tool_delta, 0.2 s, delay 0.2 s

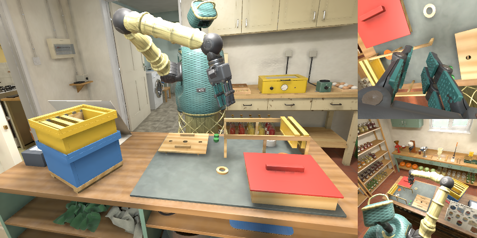R 180 220 793, 22 97 -13, -66 25 71, 28. Base. Camera 497, -2 34 94, 100 7 0

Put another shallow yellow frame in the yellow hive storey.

R425433530503496476500 B500500500
